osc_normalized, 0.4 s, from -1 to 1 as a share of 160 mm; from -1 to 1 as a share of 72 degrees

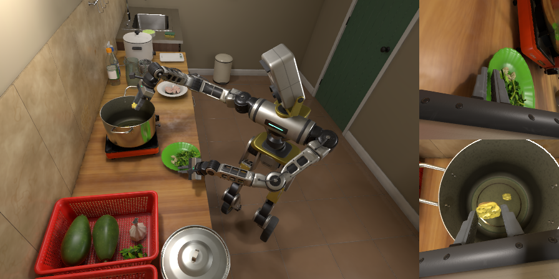R 423 -623 1097, 47 -26 -84, -49 -87 0, 42. L 429 -318 836, 20 -82 -54, -62 -53 58, 9. Camera 1051 237 1844, -62 -39 -68, -60 79 9

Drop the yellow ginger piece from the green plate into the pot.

[0.074, -0.120, -0.391, 0.000, -0.005, -0.005, 0.26, 0.000, 0.000, 0.000, 0.000, 0.000, 0.000, 0.84]
